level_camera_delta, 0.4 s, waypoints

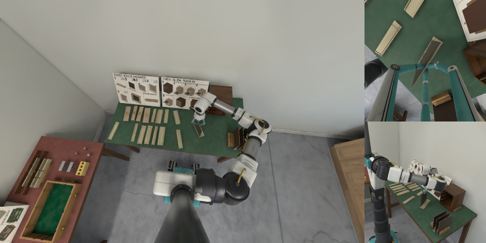R 129 1030 428, 4 100 -1, 93 -3 36, 0, tips 0 -7 198, 4 3 198, -3 3 199. Base. Camera 1181, 0 92 40, 100 0 0

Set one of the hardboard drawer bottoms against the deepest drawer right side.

R500502500500500500549t500528487i466479479m534478479 B500500500
